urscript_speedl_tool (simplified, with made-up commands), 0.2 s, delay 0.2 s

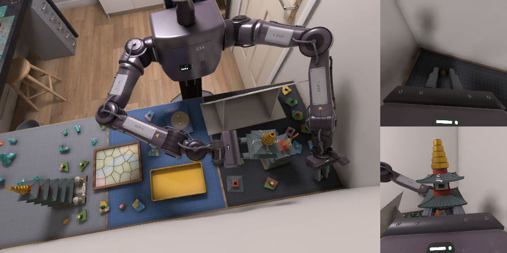R 182 578 162, 100 0 5, 5 0 -100, 35. L 519 876 105, 24 75 -62, -93 0 -36, 26. Base. Camera 897, -7 92 38, 100 8 0

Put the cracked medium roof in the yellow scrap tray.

right: speedl(in_tool([0.000, 0.000, 0.000, 0.00, 0.00, 0.00]), a=5)
right: rq_move(255)
left: speedl(in_tool([0.066, -0.003, -0.142, 0.00, 0.00, 0.00]), a=5)
left: rq_move(194)
set_base([0.000, 0.000, 0.00])
